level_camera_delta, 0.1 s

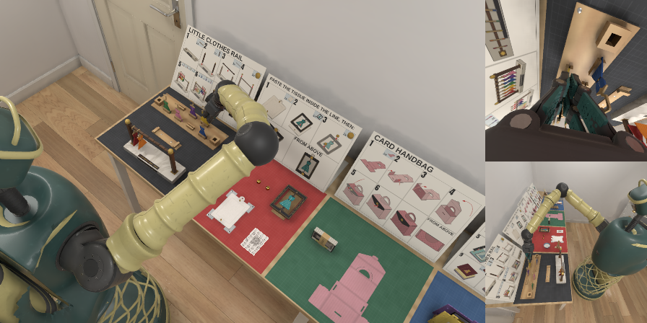R -91 1233 1080, -33 91 26, -64 -1 -77, 2. Base. Camera 1310, 3 82 57, 100 -4 0

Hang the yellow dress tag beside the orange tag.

R499461503500489500498 B500500500
